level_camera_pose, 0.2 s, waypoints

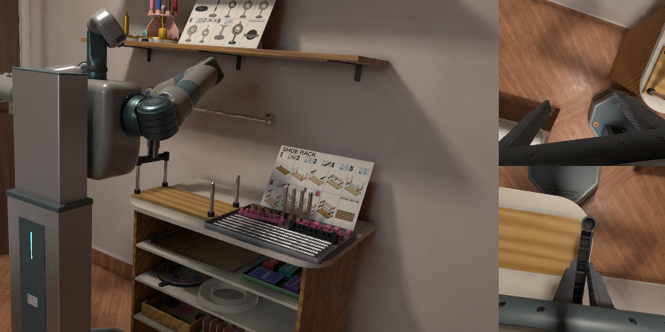R -389 422 1947, 0 100 0, -84 0 55, 21. L -704 342 2000, 0 100 0, 99 0 -13, 128. Base. Camera 602, 2 22 98, 100 -8 0
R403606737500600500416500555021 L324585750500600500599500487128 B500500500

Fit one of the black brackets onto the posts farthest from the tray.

R403608737500600500416500555000
